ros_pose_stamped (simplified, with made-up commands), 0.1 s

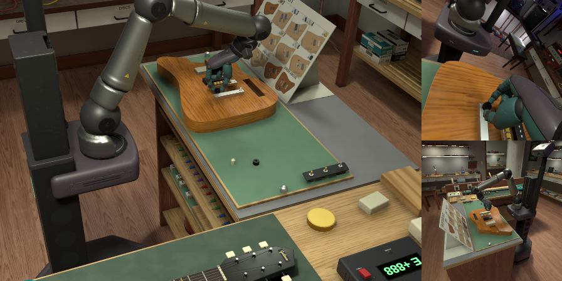R 454 63 952, -1 0 -100, -88 47 1, 5, tips 15 32 124, 16 61 125, 7 44 68, -10 41 60, -21 40 54. Base. Camera -184 -1321 1831, 33 74 -58, 92 -39 2
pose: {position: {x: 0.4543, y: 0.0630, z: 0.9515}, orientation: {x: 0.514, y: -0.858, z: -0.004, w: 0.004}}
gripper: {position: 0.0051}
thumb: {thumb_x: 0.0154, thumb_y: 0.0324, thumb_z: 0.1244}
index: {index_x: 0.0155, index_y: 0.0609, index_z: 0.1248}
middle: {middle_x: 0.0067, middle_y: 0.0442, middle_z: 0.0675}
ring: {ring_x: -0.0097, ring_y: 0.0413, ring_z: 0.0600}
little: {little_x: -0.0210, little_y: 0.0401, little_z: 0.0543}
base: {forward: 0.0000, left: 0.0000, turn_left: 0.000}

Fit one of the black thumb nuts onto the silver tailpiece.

pose: {position: {x: 0.4540, y: 0.0633, z: 0.9489}, orientation: {x: 0.514, y: -0.858, z: -0.004, w: 0.004}}
gripper: {position: 0.0000}
thumb: {thumb_x: 0.0154, thumb_y: 0.0364, thumb_z: 0.1234}
index: {index_x: 0.0157, index_y: 0.0568, index_z: 0.1236}
middle: {middle_x: 0.0066, middle_y: 0.0443, middle_z: 0.0678}
ring: {ring_x: -0.0099, ring_y: 0.0421, ring_z: 0.0592}
little: {little_x: -0.0207, little_y: 0.0401, little_z: 0.0544}
base: {forward: -0.0001, left: 0.0000, turn_left: 0.000}
